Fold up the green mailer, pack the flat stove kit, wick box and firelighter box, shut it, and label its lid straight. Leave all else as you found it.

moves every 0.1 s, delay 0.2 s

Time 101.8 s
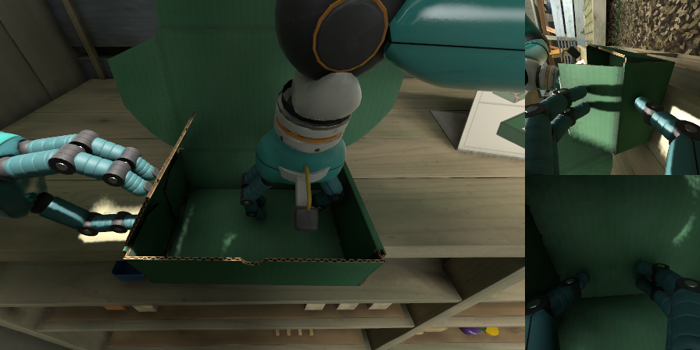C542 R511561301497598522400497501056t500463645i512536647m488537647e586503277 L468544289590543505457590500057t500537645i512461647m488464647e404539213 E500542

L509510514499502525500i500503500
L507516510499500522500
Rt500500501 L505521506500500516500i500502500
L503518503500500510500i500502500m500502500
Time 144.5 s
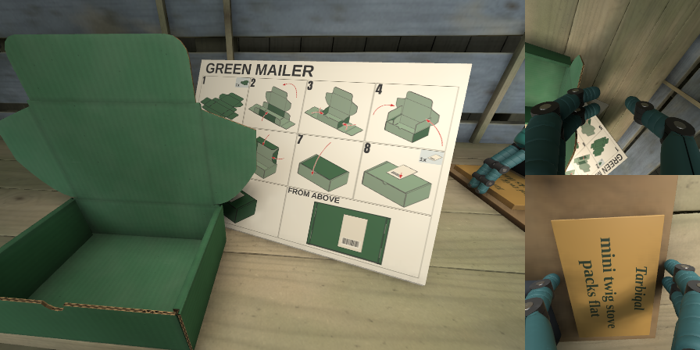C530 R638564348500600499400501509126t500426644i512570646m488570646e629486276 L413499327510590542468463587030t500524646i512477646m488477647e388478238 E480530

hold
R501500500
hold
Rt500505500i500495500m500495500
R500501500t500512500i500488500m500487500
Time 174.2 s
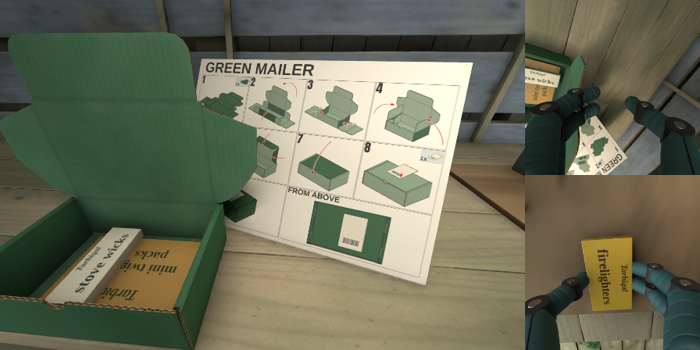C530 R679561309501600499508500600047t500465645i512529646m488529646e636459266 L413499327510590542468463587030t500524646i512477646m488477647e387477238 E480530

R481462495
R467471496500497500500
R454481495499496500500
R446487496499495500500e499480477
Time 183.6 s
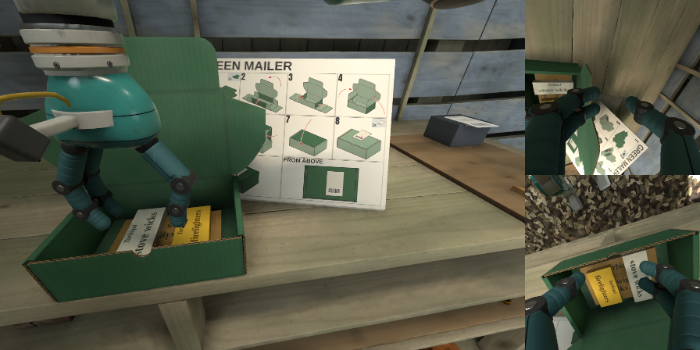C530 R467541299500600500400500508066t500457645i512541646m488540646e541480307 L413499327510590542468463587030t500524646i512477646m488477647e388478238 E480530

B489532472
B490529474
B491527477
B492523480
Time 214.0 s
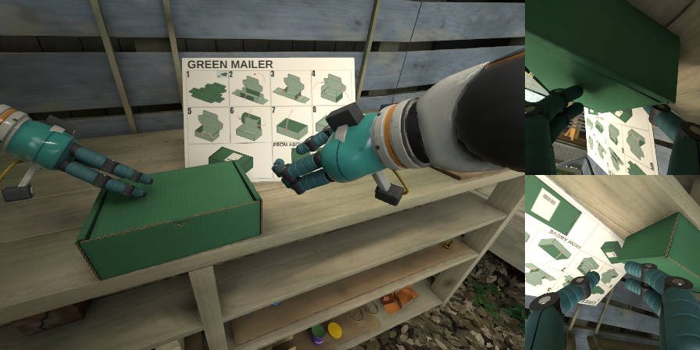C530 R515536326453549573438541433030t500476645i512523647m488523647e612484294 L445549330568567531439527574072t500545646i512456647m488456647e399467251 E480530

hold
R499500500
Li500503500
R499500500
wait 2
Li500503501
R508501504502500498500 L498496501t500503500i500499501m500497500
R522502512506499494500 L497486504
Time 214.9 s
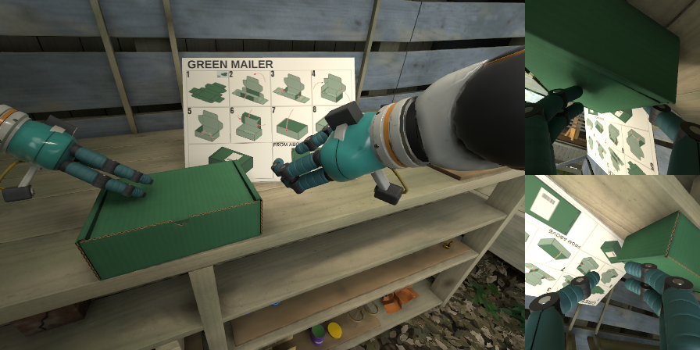C530 R514536326453549573438541433030t500476645i512523647m488523647e612484294 L445549330568567531439527574072t500545646i512456646m488456647e399467251 E480530

R536503518509498491500e522480486 L497477504501501502500i500497500
R545504522511498489500e525477482 L496475500500502504500
R549504524512498488500e524479480 L495480492499503507500
R550505525512498487500 L493486484499504511500
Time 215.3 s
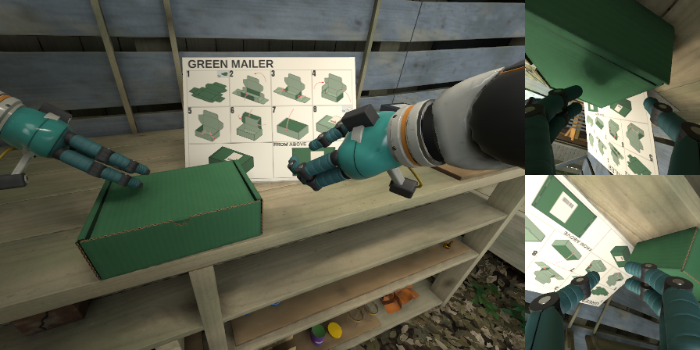C530 R523537331456547576442550436030t500476645i512523647m488523647e617479291 L444544331567567531439526575076t500548646i512455647m488454647e399462251 E480530

R549505525512498487500 L492491476498506514500i500499500
R549504525512498487500 L491490472498507516500
R549505525512498487500 L491491470497507517500
R548505527512498488500 L491491469497507518500e508463490
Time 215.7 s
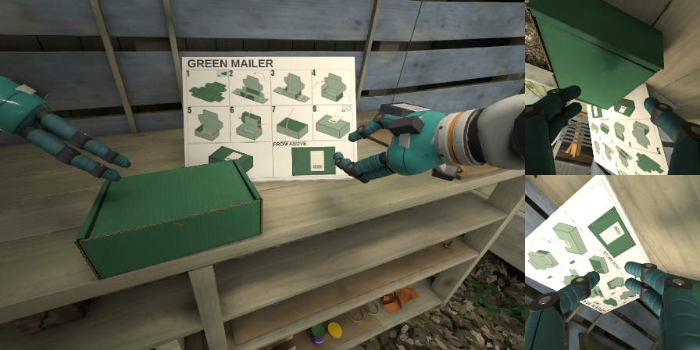C530 R544538341461540583456571445030t500476645i512523647m488523647e627471282 L441537324558577526440518578077t500548646i512454647m488454647e399449248 E480530

R547505529512498488500 L492491470497508518500e507467489
R547506529512498487500 L491491470497508518500e509469490
R546507529512498487500 L491492469497507518500e511471491
R546505531512498488500 L491490471497507518500e513470490
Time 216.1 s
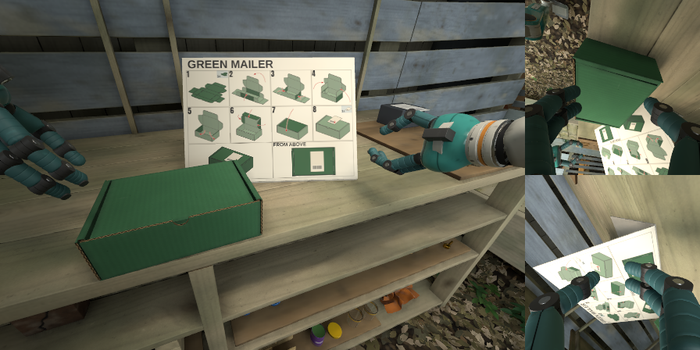C530 R565540353465532588472586458030t500476645i512523647m488523647e631468276 L437533311539590518446506584078t500548646i512453647m488453647e401433244 E480530

R545507531511498488500 L492492470497507518500e514474492
R545508532511498488500 L492492469497508518500e515475492
R541505530511498489500 L492491473498507516500e513479492
R536505525510499490500 L493494478498505513500e509486494
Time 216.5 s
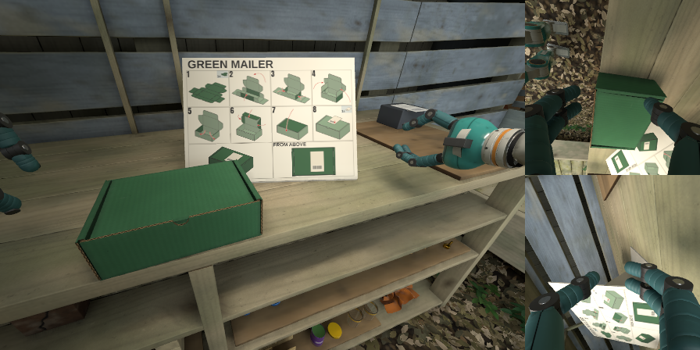C530 R585543366467523592491596473030t500476645i512523647m488523647e632471276 L432530298515598512455496589078t500548646i512453647m488453647e406421240 E480530

R524504517507500493500 L495496485498503508500e506492497
R511502507503500497500 Le501497498
R502501501 L499501499499500501500
hold
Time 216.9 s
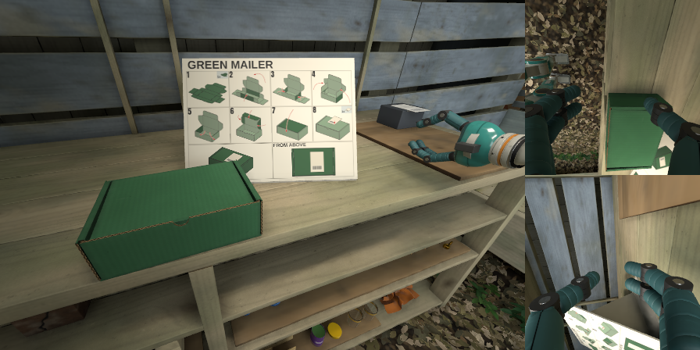C530 R600545377467514593505599487030t500476645i512523647m488523647e630477278 L429527288497600509464490593078t500548646i512453647m488453647e410414236 E480530

hold
L501500500
hold
L502500500
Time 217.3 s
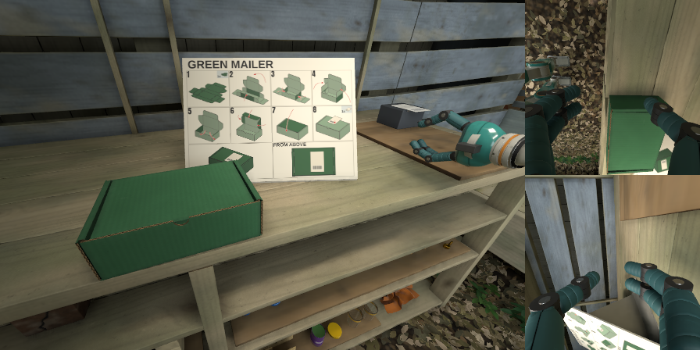C530 R600545377467514593506599487030t500476645i512523647m488523647e630478278 L429527288496600508464491593078t500548646i512453647m488453647e410414237 E480530

hold
hold
hold
hold
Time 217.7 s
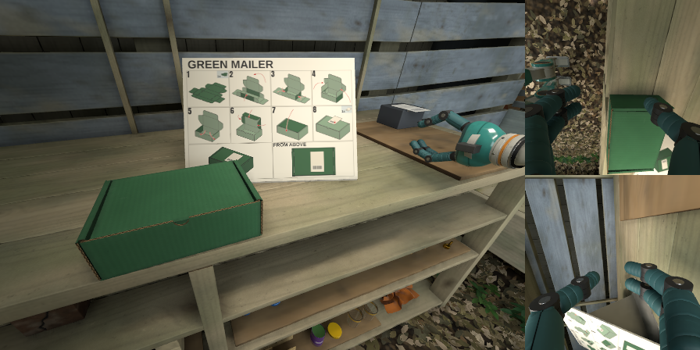C530 R600545377467514593506599487030t500476645i512523647m488523647e630478278 L429527288496600508464491593078t500548646i512453647m488453647e411414237 E480530

B501498500
B503494500
B505490500
B507486500
B509481499
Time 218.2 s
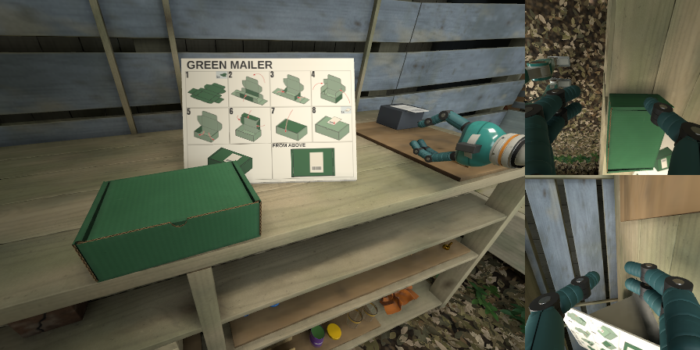C530 R600545377467514593506599487030t500476645i512523647m488523647e629478278 L429527288497600509464491593078t500548646i512453647m488453647e411414237 E480530

B511477499
B513474500
B515472500
B516469500
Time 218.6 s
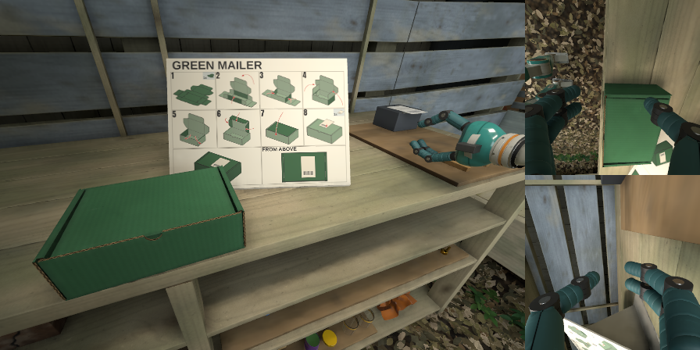C530 R600545377467514593506599487030t500476645i512523647m488523647e629478277 L429527288497600509464491593078t500548646i512453647m488453647e410414236 E480530

B517467499
B518464499
B518463499
B519462500
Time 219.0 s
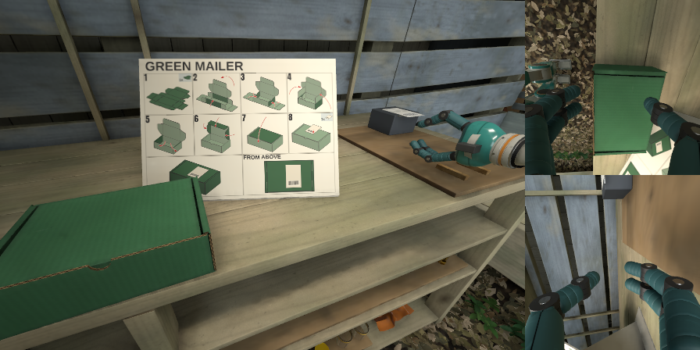C530 R600545377467514593506599487030t500476645i512523647m488523647e628478276 L429527288497600509464491593078t500548646i512453647m488453647e409414235 E480530

B519462500
B519461500
B519462499
B519463499
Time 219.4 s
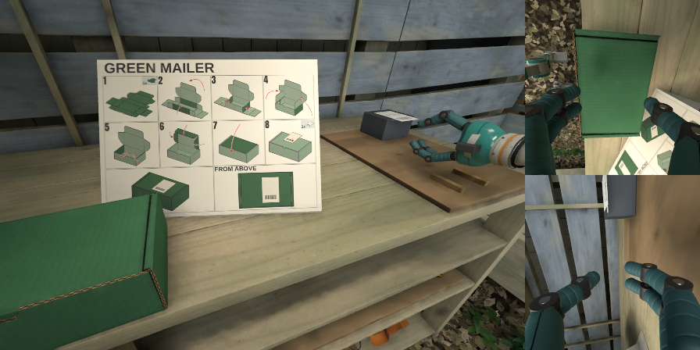C530 R600545377467514593506599487030t500476645i512523647m488523647e628478276 L429527288497600508464491593078t500548646i512453647m488453647e409414235 E480530

B518465500
B517466500
B516468500
B514471499
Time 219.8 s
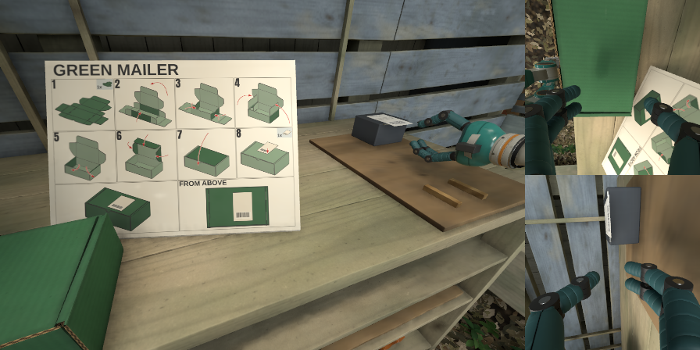C530 R600545377467514593506599487030t500476645i512523647m488523647e628478276 L429527288496600508464491593078t500548646i512453647m488453647e409414235 E480530

B512475499
B511478500
B510482500
B508486500
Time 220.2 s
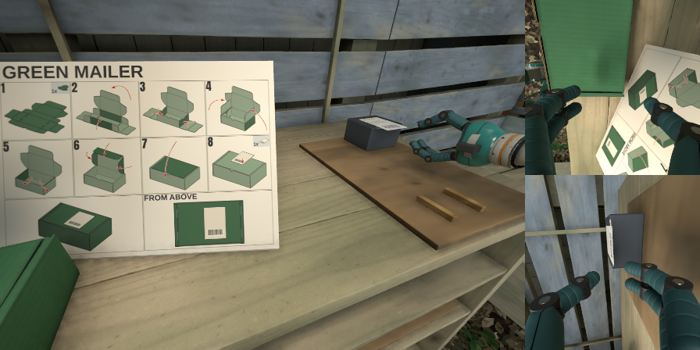C530 R600545377467514593506599487030t500476645i512523647m488523647e628478277 L429527288496600508464491593078t500548646i512453647m488453647e410414236 E480530

B505490500
B503494500
hold
hold
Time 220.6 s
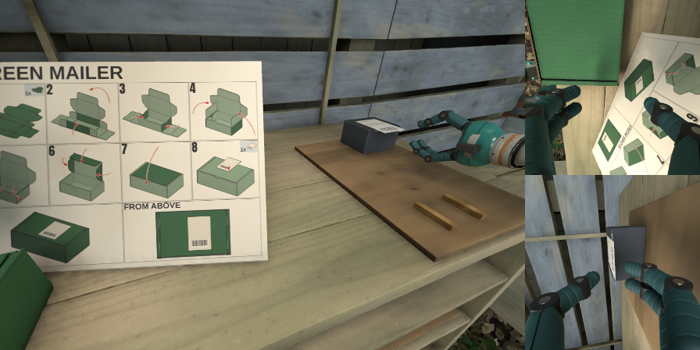C531 R600545377467514593506599487030t500476645i512523647m488523647e629478277 L429527288496600508464491593078t500548646i512453647m488453647e410414236 E480530

hold
hold
hold
R494505511t500505500i500495500m500495500 Lt500495500i500505500m500505500
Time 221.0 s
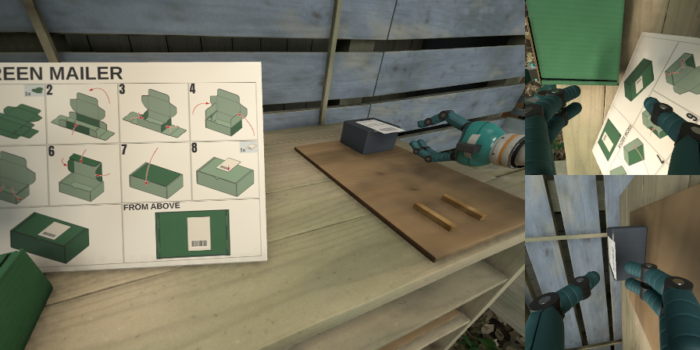C530 R600545377467514593506599487030t500476645i512523647m488523647e630478278 L429527288497600508464491593078t500548646i512453647m488453647e411414237 E480530

R488508522500499500500
R486508527t500505500i500495500m500495500 Lm500505500
R488506527t500503499i500497499m500497499 Lt500496500i500505500m500505500
R489503525t500501500i500499500m500498500 Lt500496500i500505500m500505500
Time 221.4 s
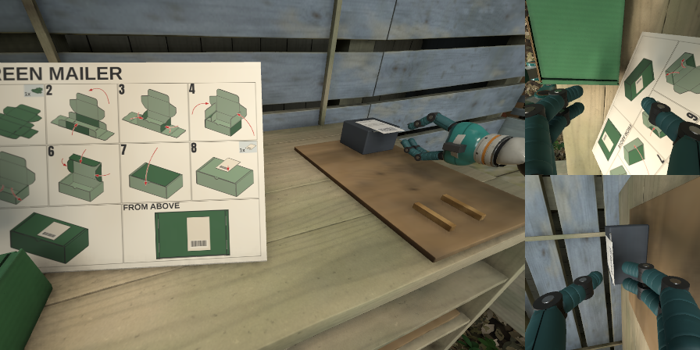C530 R597547383466514593506599487022t500480645i512519647m488519647e627481280 L429527288497600508464491593070t500544646i512457647m488457647e411414237 E480530

R492501521m500499500 Lt500495500i500505500m500505500
R495500512 Lt500495500i500505500m500505500
R499500504 Lt500495500i500505500m500505500
Lt500495500i500505500m500505500
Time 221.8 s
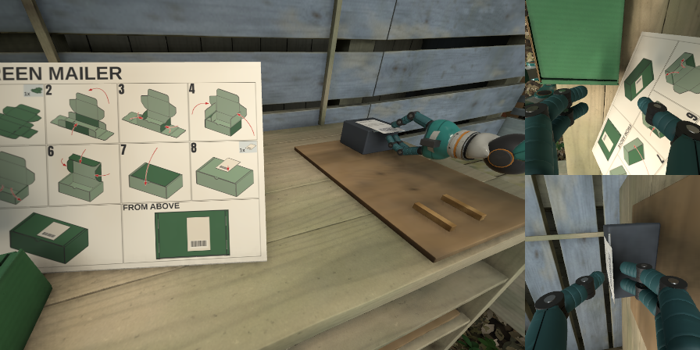C530 R593548393466514593506599487019t500481645i512517647m488517647e621487286 L429527288496600508464491593060t500539646i512462647m488463647e411414237 E480530

Lt500495500i500505500m500505500
R500500500 Lt500495500i500505500m500505500
Lt500495500i500505500m500505500
L499500500t500495500i500505500m500505500
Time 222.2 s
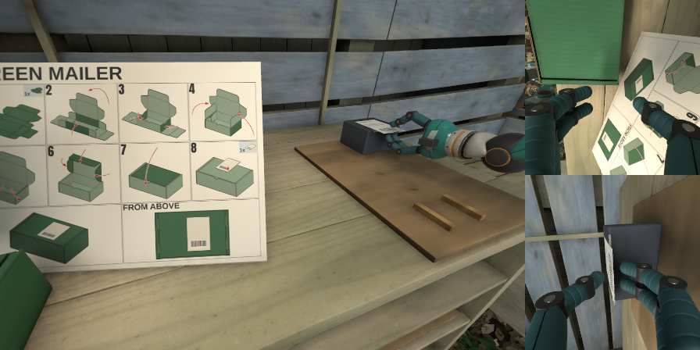C530 R593548393466514593506599487019t500481645i512517647m488517647e620488286 L429527288496600508464491593048t500533646i512468647m488468647e411414237 E480530

Lt500495500i500506500m500505500
L499500500t500495500i500506500m500505500
Lt500495500i500506500m500505500
Lt500495500i500506500m500505500
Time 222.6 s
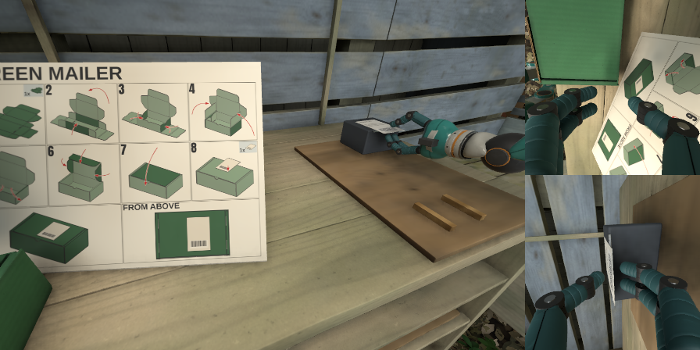C530 R593548393466514593506599487019t500481645i512517647m488517647e620488286 L429527288497600508464491593036t500527646i512474647m488474647e411414237 E480530

Lt500495500i500506500m500505500
Lt500495500i500506500m500505500
Lt500495500i500506500m500505500
Lt500495500i500506500m500505500
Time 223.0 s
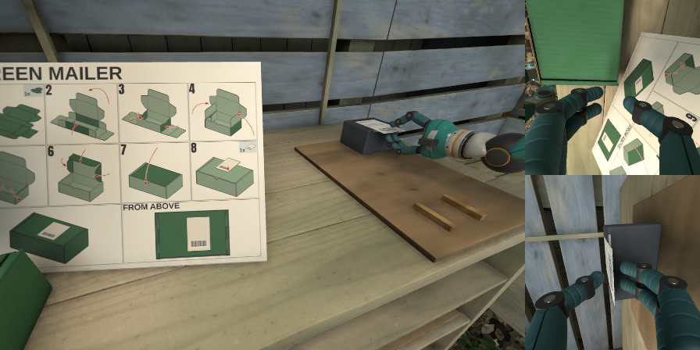C530 R593548393466514593506599487019t500481645i512517647m488517647e620488286 L429527288496600508464491593023t500521646i512481647m488480647e411414237 E480530

Lt500495500i500506500m500505500
Lt500495500i500506500m500505500
Lt500495500i500506500m500505500
Lt500495500i500506500m500505500
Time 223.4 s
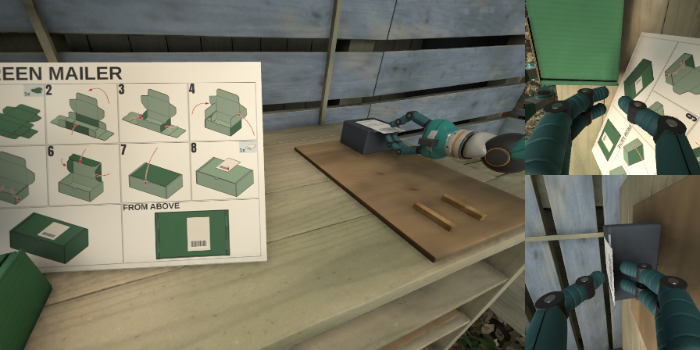C530 R593548393466514593506599487019t500481645i512517647m488517647e620488286 L429527288497600508464491593011t500515646i512488647m488486647e411414237 E480530

Lt500495500i500505500m500505500
Rt500505500i500495500m500495500 Lt500495500m500505500
Lt500499499i500502499m500501499
Rt500505500i500494500m500495500 Lt500496498i500504498m500504498
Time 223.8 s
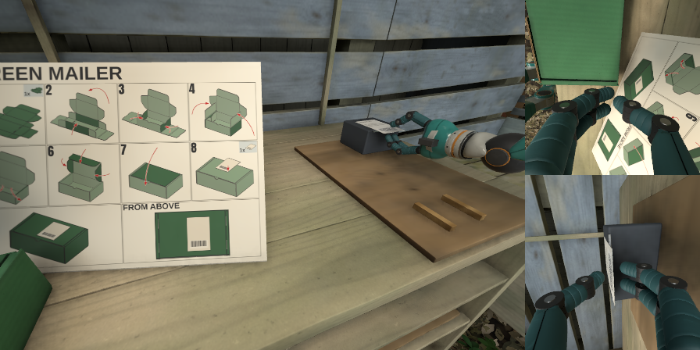C530 R593548393466514593506599487018t500482645i512517647m488517647e620488286 L429527288497600508464491593000t500509646i512495647m488492647e411414237 E480530

Rt500505500i500494500m500495500 Lt500492496i500507496m500507497
Rt500505500i500494500m500495500 Lt500488494i500510495m500509496
Rt500505500i500494500m500495500 Lt500492496i500507497m500506498
Rt500505500i500495500m500495500 Lt500499500i500501500m500500501
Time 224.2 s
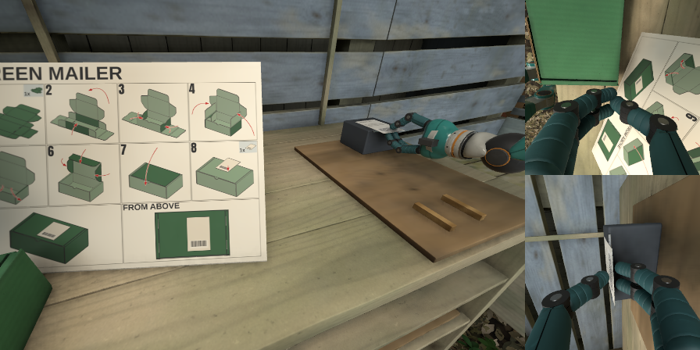C530 R593548393466514593506599487005t500488645i512510647m488511647e620488286 L429527288496600508464491593000t500505644i512497646m488496645e411414237 E480530

Rt500501499i500498499m500499499 Lt500500501m500499501
Rt500505498i500495498m500496498
Rt500510495i500492496m500493497
Rt500512494i500490495m500491496
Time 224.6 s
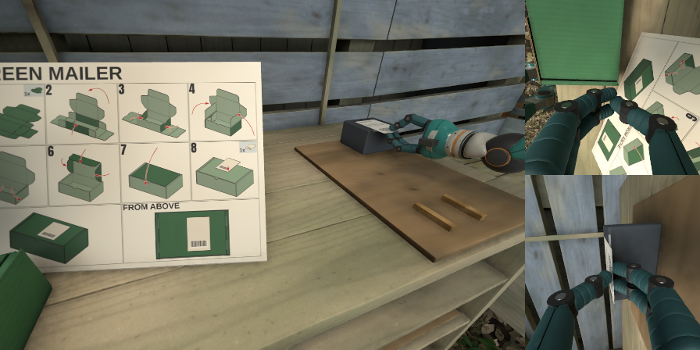C530 R593548393466514593506599487000t500491645i512507647m488507647e620488286 L429527288496600508464491593000t500505645i512497646m488496646e411414237 E480530

hold
R501498496t500512494
R504494489
R506488482
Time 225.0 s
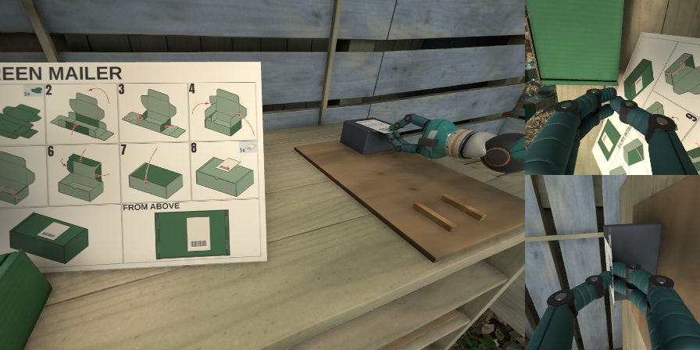C530 R593548393466514593506599487000t500493645i512506646m488506646e620488286 L429527288497600508464491593000t500505645i512497646m488495646e411414237 E480530

R508479479 L500500499
R508475477
R507475474499499499500
R505477469498499499500
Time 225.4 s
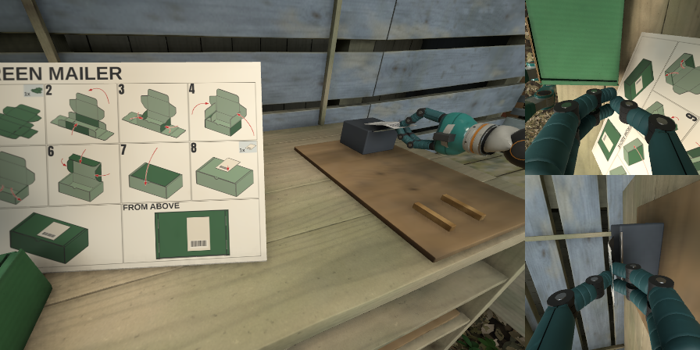C530 R595542386467514593506599487000t500493645i512505646m488506646e626481282 L429527288497600509464491593000t500505645i512497646m488495646e410414237 E480530

R503479465497499499500
R502484465497499499500
R502488469497500499500
R501492478
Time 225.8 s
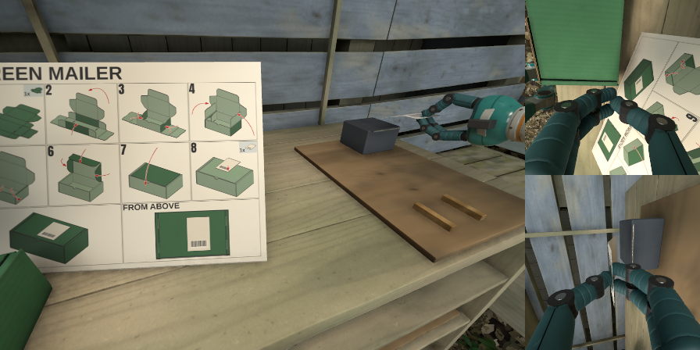C530 R597532372466518592508598484000t500493645i512505646m488506646e633467273 L429527288497600508464491593000t500505645i512497646m488495646e410414237 E480530

R500496490
R500499498500499500500
hold
hold
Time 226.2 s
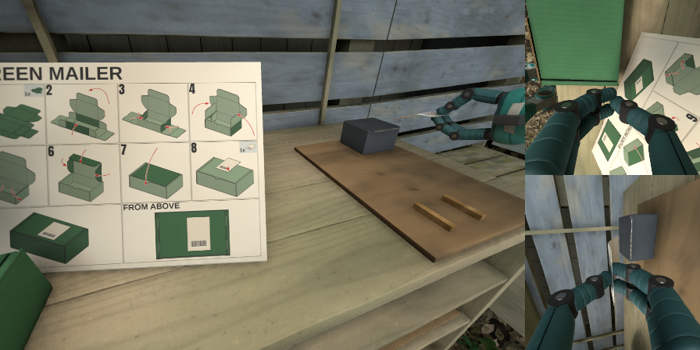C530 R598529364467520592508598482000t500493645i512505646m488506646e636459268 L429527288497600508464491593000t500505645i512497646m488495646e411414237 E480530

B499501500
B498504500
B496508500
B494513501
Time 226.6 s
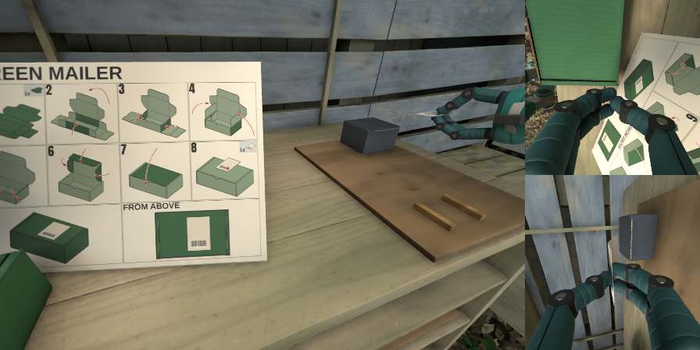C530 R598529364466520592509598482000t500493645i512505646m488506646e636459268 L429527288496600508464491593000t500505645i512497646m488495646e411414237 E480530

B492517501
B490521501
B488525501
B486528501
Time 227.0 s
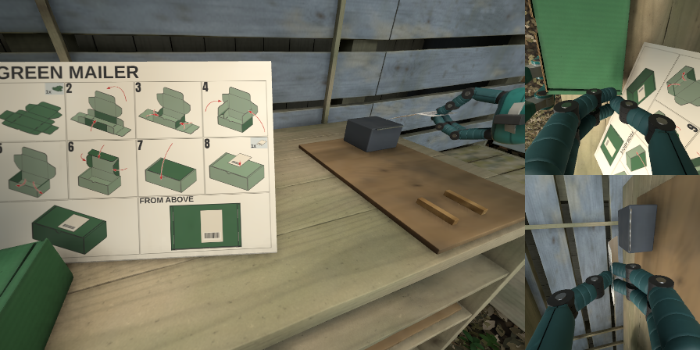C530 R598529364466520592508598482000t500493645i512505646m488506646e636459269 L429527288496600508464491593000t500505645i512497646m488495646e411414237 E480530

B485531501
B484533501
B483535501
B482536501
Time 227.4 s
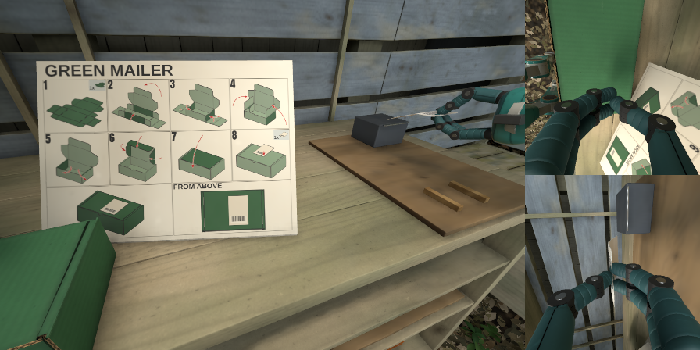C530 R598529364466520592508598482000t500493645i512505646m488506646e637459269 L429527288496600508464491593000t500505645i512497646m488495646e412414238 E480530

B481537501
R500500500 B481538501
B481539502
B481538502
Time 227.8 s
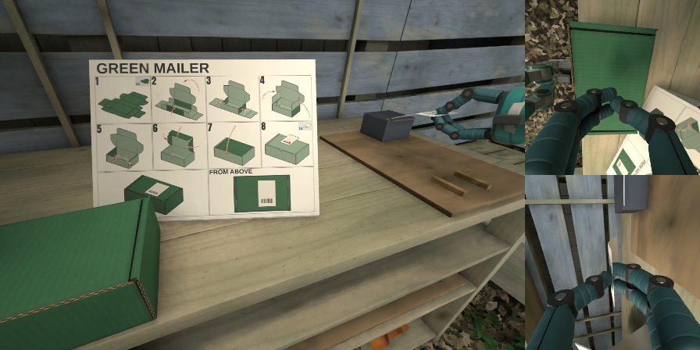C530 R598529364466520592508598482000t500493645i512505646m488506646e637459269 L429527288496600508464491593000t500505645i512497646m488495646e412414238 E480530

B482537501
B483535501
B484534501
B484531501
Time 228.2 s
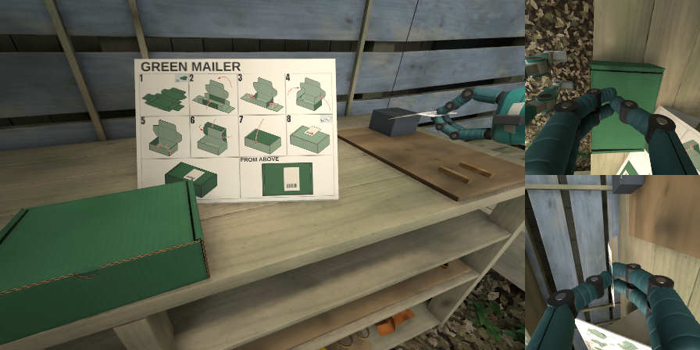C530 R598529365466520592509598482000t500493645i512505646m488506646e637459269 L429527288497600509464491593000t500505645i512497646m488495646e412414238 E480530

B486528501
B488525501
B489522501
B491518501
